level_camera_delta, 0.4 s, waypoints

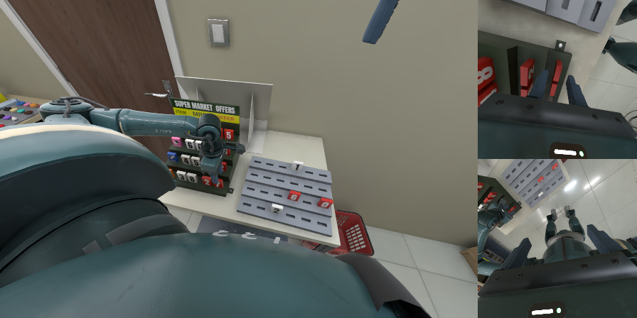R 158 18 126, 0 100 0, 80 0 -60, 110. L -78 464 350, 0 100 0, -24 0 -97, 37. Base. Head 37 47. Camera 558, 0 73 68, 100 0 0

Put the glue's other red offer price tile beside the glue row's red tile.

R500500500 L550431481500500500523 B500500500 E499499
